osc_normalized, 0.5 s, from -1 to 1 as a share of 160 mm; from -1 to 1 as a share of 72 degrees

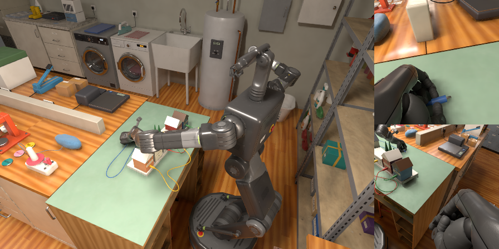R 329 -475 1133, -21 36 -91, 87 50 0, 0, tips 21 44 80, 18 48 125, 6 44 74, -10 40 66, -23 39 60. L 662 235 856, 22 -41 -88, -88 -47 0, 0, tips 18 -35 106, 19 -56 108, 7 -44 68, -10 -40 61, -21 -40 55. Base. Camera -291 849 1865, 48 -61 -63, -78 -63 2

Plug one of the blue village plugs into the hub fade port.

[0.000, 0.000, 0.000, 0.000, 0.000, 0.000, 1.00, 0.000, 0.000, 0.000, 0.000, 0.000, 0.000, 0.000, 0.000, 0.000, 0.000, 0.000, 0.000, 0.000, 0.000, 0.000, 0.001, 0.000, 0.003, 0.000, 0.000, 0.000, 1.00, -0.002, -0.001, -0.003, -0.004, 0.005, -0.001, 0.000, -0.007, -0.032, 0.001, -0.005, -0.017, -0.006, -0.006, -0.017, 0.000, 0.000, 0.000]
